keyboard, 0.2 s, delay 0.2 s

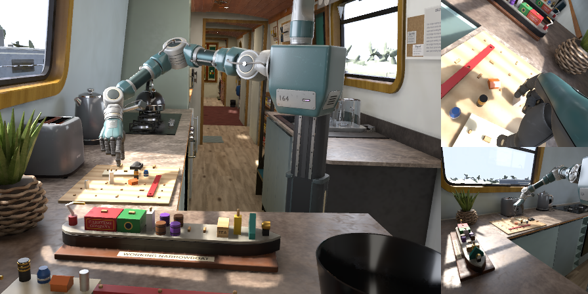R -327 345 1315, 11 99 0, 9 -1 -100, 46, tips 15 5 124, 15 89 126, 6 43 74, -10 40 67, -22 39 60. Base. Camera 419, 1 21 98, 100 -4 0

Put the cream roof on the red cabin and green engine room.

> a1 f15 w5
